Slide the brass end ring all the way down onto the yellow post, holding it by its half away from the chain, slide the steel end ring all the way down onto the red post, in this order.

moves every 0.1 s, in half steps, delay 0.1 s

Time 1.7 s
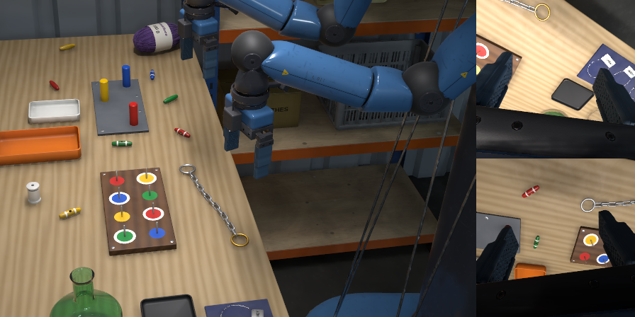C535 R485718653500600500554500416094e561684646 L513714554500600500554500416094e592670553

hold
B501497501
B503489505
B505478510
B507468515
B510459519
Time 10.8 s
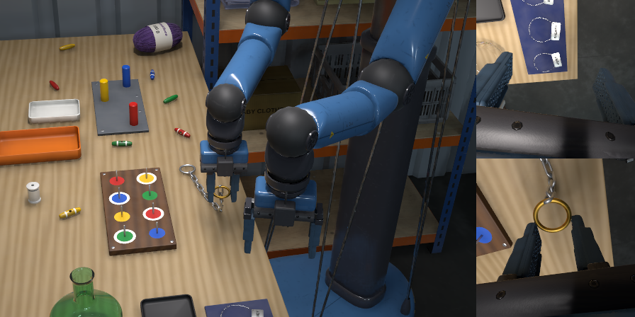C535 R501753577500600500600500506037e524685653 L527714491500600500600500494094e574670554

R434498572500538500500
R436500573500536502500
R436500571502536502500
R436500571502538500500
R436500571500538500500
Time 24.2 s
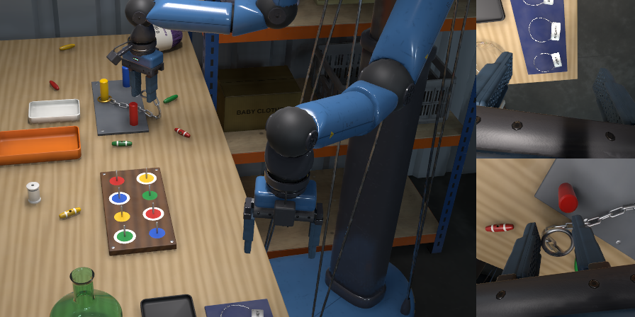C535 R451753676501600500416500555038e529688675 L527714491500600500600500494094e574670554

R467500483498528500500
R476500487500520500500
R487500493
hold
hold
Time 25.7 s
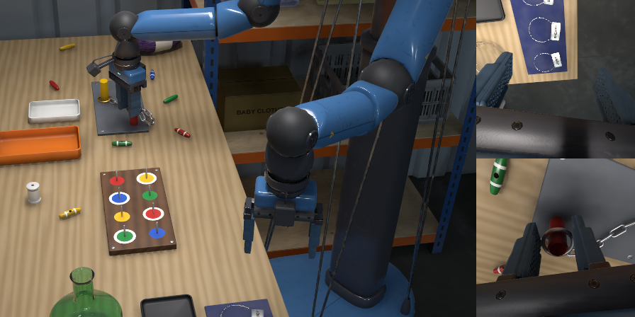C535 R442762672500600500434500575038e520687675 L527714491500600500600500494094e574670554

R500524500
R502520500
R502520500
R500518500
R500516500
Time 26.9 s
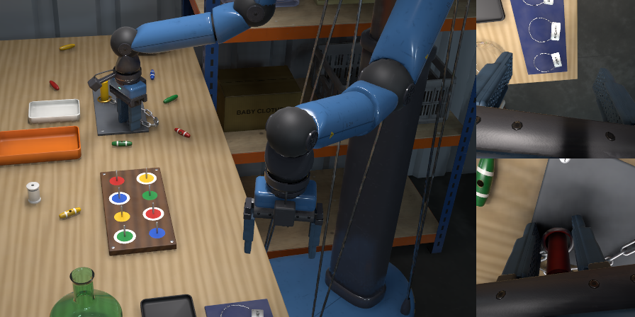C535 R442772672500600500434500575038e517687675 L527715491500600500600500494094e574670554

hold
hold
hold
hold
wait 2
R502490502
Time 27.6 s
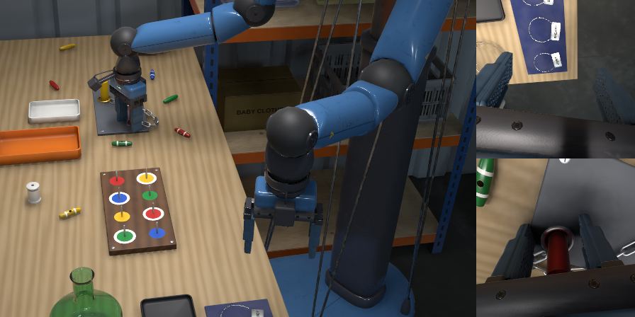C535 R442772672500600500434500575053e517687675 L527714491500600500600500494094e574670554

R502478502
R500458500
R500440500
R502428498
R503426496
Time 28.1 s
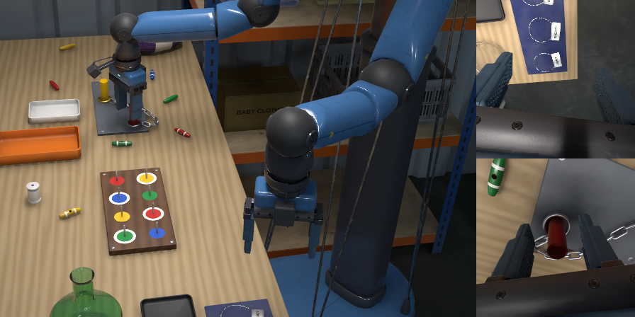C535 R442761672500600500434499575053e520687675 L527715491500600500600500494094e574670554

R504434489
R511446476
R520458453
R526468432
R533474419
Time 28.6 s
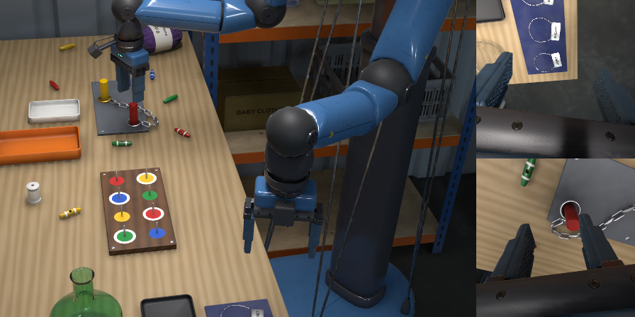C535 R445745664500600501434499575053e524688674 L527714491500600500600500494094e574670554

R536480414
R533486421
R528488434
R519492455
R512496474
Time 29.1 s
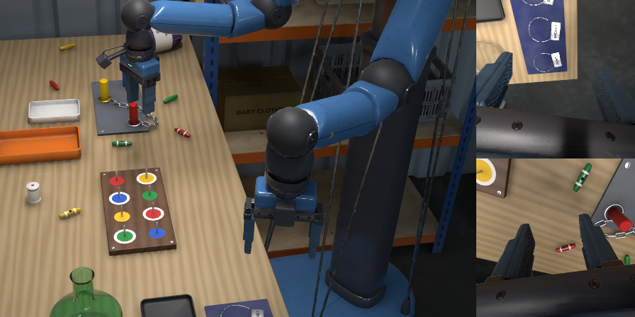C535 R453741643500600501434499575053e527688674 L527715491500600500600500494094e574670554

R504498489
hold
hold
hold
hold
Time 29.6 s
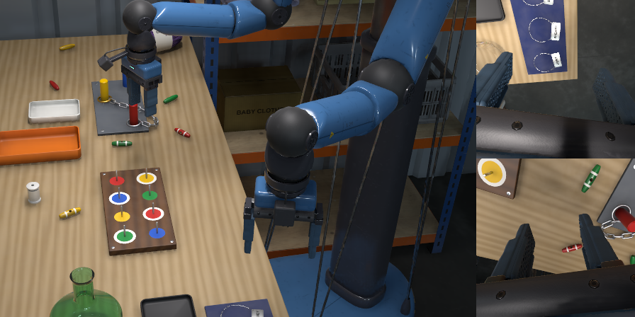C535 R454740641500600501434500575053e527688673 L527714491500600500600500494094e574670554

hold
hold
hold
hold
hold
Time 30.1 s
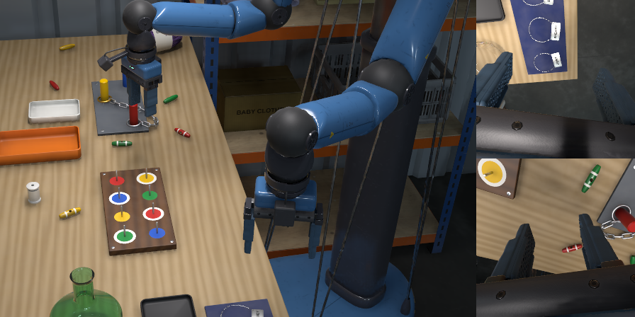C535 R454740641500600500434500575053e527688673 L527715491500600500600500494094e574670554

done
